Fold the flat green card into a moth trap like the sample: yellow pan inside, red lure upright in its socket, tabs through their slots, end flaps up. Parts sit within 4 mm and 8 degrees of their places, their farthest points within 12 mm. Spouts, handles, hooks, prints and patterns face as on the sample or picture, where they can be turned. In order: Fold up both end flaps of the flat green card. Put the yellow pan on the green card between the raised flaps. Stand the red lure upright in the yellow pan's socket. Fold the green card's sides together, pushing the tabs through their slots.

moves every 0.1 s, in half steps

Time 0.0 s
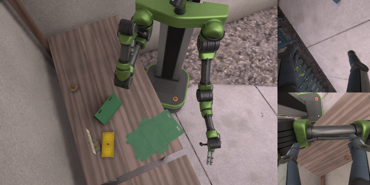C566 R481754445500600500477500403126t500425646i512574647m488574647e466775394 L621901297506588453524545586126t500575645i512426647m488426647e607839394

R501500503 L499498502
R500496500503500499500
R498488496509500496500
R498472492524500491500
R498450487542498486500
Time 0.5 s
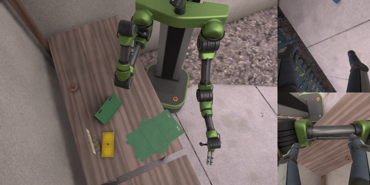C566 R481753444501600503477503403126t500425646i512574647m488574647e466776394 L621902297506588453524544586126t500575645i512426647m488426647e607839394

R504424490565496479500
R509398496583494471500
R515370502598494466500
R517346506606494462500
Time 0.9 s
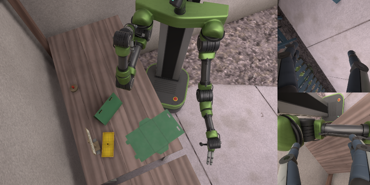C566 R483738444514589544483546413126t500425646i512574647m488574647e468781393 L621902297506588453524544586126t500575645i512426647m488426647e607839394

R519324500611496460500
R516308489612496459500
R513300468611498460500
R508298449610500462500
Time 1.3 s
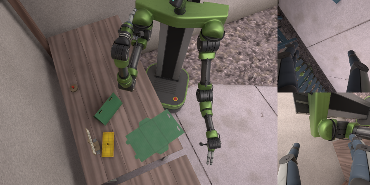C566 R486708443528544585500589454126t500425646i512574647m488574647e472784393 L621902297506588453524544586126t500575645i512426647m488426647e607839394

R504304425609502464500
R501312402607504467500
R499326380604504468500
R499342361603506469500
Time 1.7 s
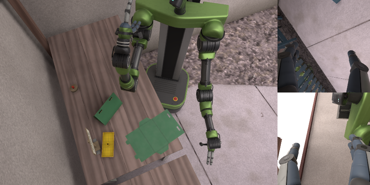C566 R487680432532492594516599503126t500425646i512574647m488574647e475786393 L621902297506588453524544586126t500575645i512426647m488426647e607839394

R499362342603510474500
R501382327602512476500
R504404314601512480500
R506426307600514482500
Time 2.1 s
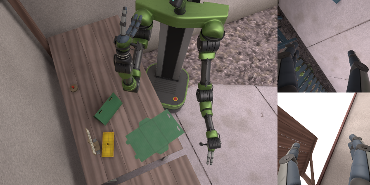C566 R486654402530434569533575557126t500425646i512574647m488574647e478788392 L621902297506588453524544586126t500575645i512426647m488426647e607839394

R510452300602514487500
R515478296602516490500
R520506296602516495500
R527532299603516500500
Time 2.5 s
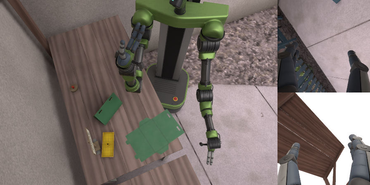C566 R488648368529407522542533585126t500425646i512574647m488574647e482789392 L621902297506588453524544586126t500575645i512426647m488426647e607839394

R534560307603514504500
R541586319604512510500
R549612336603510516500
R555632353602508521500
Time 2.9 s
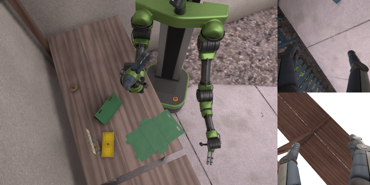C566 R494660336532411467548485586126t500425646i512574647m488574647e487790391 L621902297506588453524544586126t500575645i512426647m488426647e607839394

R558648378600504524500
R560654406595502525500
R550638437581498521500
R539608463560498518500
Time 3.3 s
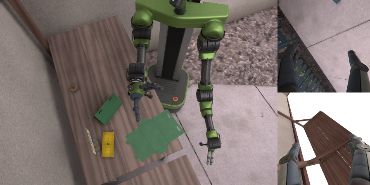C566 R504684317540444428554451568126t500425646i512574647m488574647e492790391 L621902297506588453524544586126t500575645i512426647m488426647e607839394

R524568484538498511500
R512534496519498507500
hold
hold
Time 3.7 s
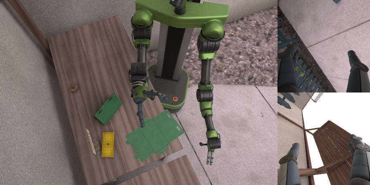C566 R507693315543458420556443560126t500425646i512574647m488574647e493790391 L621902297506588453524544586126t500575645i512426647m488426647e607839394

hold
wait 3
R497496505
hold
hold
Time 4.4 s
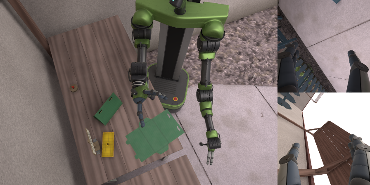C566 R507693315543458420556443560126t500425646i512574647m488574647e493789391 L621902297506588453524544586126t500575645i512426647m488426647e607839394

R497498505
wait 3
R498498503 L501496503
R498492503e500492500 L501490503e499490497
R498484503e500484500 L501482503e499482497
